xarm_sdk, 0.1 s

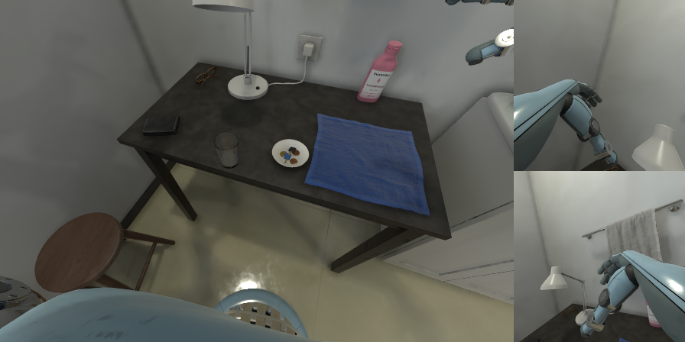R 498 -179 400, 9 84 -53, 92 13 37, 104, tips 16 23 126, 22 155 127, 5 131 128, -12 140 126, -28 148 108. L 513 316 455, 80 -35 -48, -55 -74 -38, 108, tips 16 -23 126, 25 -155 127, 7 -155 127, -11 -156 122, -28 -156 103. Camera 155 15 478, 57 12 -82, 20 -98 0
right.set_servo_cartesian([498.3, -178.8, 400.5, 145.2, -49.8, 126.0])
right.set_gripper_position(816)
right.move_thumb(16.1, 22.8, 126.3)
right.move_index(21.9, 155.4, 127.2)
right.move_middle(5.2, 130.5, 128.2)
right.move_ring(-11.7, 139.7, 125.6)
right.move_little(-27.6, 148.3, 108.4)
left.set_servo_cartesian([512.9, 316.4, 454.6, -141.4, -52.1, -69.1])
left.set_gripper_position(850)
left.move_thumb(16.1, -22.8, 126.3)
left.move_index(24.9, -155.3, 127.3)
left.move_middle(6.5, -155.1, 127.3)
left.move_ring(-11.4, -155.8, 122.4)
left.move_little(-28.0, -155.7, 103.1)

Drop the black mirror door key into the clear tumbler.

right.set_servo_cartesian([498.6, -178.7, 400.1, 145.2, -49.8, 126.0])
right.set_gripper_position(587)
right.move_index(15.9, 155.4, 127.2)
right.move_middle(7.2, 69.5, 83.2)
right.move_ring(-10.7, 63.6, 75.6)
right.move_little(-18.6, 60.3, 81.3)
left.set_servo_cartesian([513.2, 316.5, 454.3, -141.4, -52.1, -69.0])
